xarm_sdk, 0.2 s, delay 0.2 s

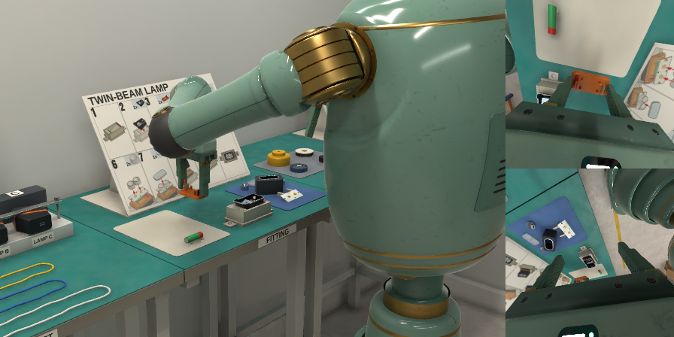R 370 -189 169, 7 35 -93, -99 17 -1, 100. L 525 95 81, 1 0 -100, 100 0 1, 60. Base. Camera -591 1109 605, 64 -70 -31, -74 -68 0
right.set_servo_cartesian([369.6, -189.2, 168.9, -179.6, 21.0, -99.6])
right.set_gripper_position(773)
left.set_servo_cartesian([525.2, 95.4, 80.5, 179.5, 0.1, 90.0])
left.set_gripper_position(467)
base.move(0.0, 0.0, 0.0)

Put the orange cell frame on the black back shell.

left.set_servo_cartesian([496.5, 64.0, 82.0, 179.8, 0.2, 123.5])
left.set_gripper_position(437)
base.move(0.2, -0.1, 0.0)
